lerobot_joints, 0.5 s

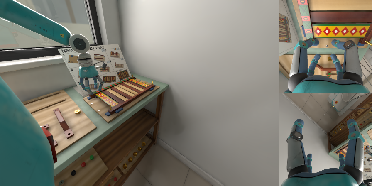R joints 93 30 -51 85 94 -113 -14, 447 -61 393, -1 0 -100, 0 100 0, 126, tips 0 -73 123, 72 0 123, 0 72 123, -72 0 123. L joints 12 96 -42 111 -95 60 -22, 302 526 87, -1 0 -100, 71 -70 -1, 47, tips 0 30 123, 31 0 123, 0 -31 123, -30 0 123. Torso joints 535. Base. Head 42 32. Camera 146 60 330, 63 57 -53, 67 -74 0
{"right_j1.pos": 92.5, "right_j2.pos": 29.8, "right_j3.pos": -51.1, "right_j4.pos": 85.3, "right_j5.pos": 94.3, "right_j6.pos": -112.8, "right_j7.pos": -14.0, "right_grip.pos": 100, "right_thumb_x.pos": 0.0, "right_thumb_y.pos": -72.6, "right_thumb_z.pos": 123.2, "right_index_x.pos": 72.4, "right_index_y.pos": 0.0, "right_index_z.pos": 123.3, "right_middle_x.pos": 0.0, "right_middle_y.pos": 72.4, "right_middle_z.pos": 123.3, "right_ring_x.pos": -72.4, "right_ring_y.pos": 0.0, "right_ring_z.pos": 123.3, "left_j1.pos": 11.5, "left_j2.pos": 96.1, "left_j3.pos": -41.6, "left_j4.pos": 110.7, "left_j5.pos": -95.1, "left_j6.pos": 59.5, "left_j7.pos": -22.1, "left_grip.pos": 37, "left_thumb_x.pos": 0.0, "left_thumb_y.pos": 30.0, "left_thumb_z.pos": 123.1, "left_index_x.pos": 30.6, "left_index_y.pos": 0.0, "left_index_z.pos": 123.3, "left_middle_x.pos": 0.0, "left_middle_y.pos": -30.5, "left_middle_z.pos": 123.1, "left_ring_x.pos": -30.5, "left_ring_y.pos": 0.0, "left_ring_z.pos": 123.3, "t1.pos": 534.9, "forward.pos": 0.0, "left.pos": 0.0, "turn_left.pos": 0.0, "pan.pos": 41.8, "tilt.pos": 31.9}

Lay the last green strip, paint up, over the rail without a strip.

{"right_j1.pos": 92.5, "right_j2.pos": 29.7, "right_j3.pos": -51.1, "right_j4.pos": 85.1, "right_j5.pos": 94.2, "right_j6.pos": -112.8, "right_j7.pos": -14.2, "right_grip.pos": 100, "right_thumb_x.pos": 0.0, "right_thumb_y.pos": -72.5, "right_thumb_z.pos": 123.2, "right_index_x.pos": 72.3, "right_index_y.pos": 0.0, "right_index_z.pos": 123.3, "right_middle_x.pos": 0.0, "right_middle_y.pos": 72.3, "right_middle_z.pos": 123.3, "right_ring_x.pos": -72.3, "right_ring_y.pos": 0.0, "right_ring_z.pos": 123.3, "left_j1.pos": 11.6, "left_j2.pos": 96.0, "left_j3.pos": -41.6, "left_j4.pos": 110.6, "left_j5.pos": -95.1, "left_j6.pos": 59.6, "left_j7.pos": -22.2, "left_grip.pos": 37, "left_thumb_x.pos": 0.0, "left_thumb_y.pos": 30.6, "left_thumb_z.pos": 123.3, "left_index_x.pos": 30.9, "left_index_y.pos": 0.0, "left_index_z.pos": 123.6, "left_middle_x.pos": 0.0, "left_middle_y.pos": -30.8, "left_middle_z.pos": 123.5, "left_ring_x.pos": -30.6, "left_ring_y.pos": 0.0, "left_ring_z.pos": 123.7, "t1.pos": 535.0, "forward.pos": -121.5, "left.pos": 0.0, "turn_left.pos": 0.0, "pan.pos": 41.8, "tilt.pos": 31.9}
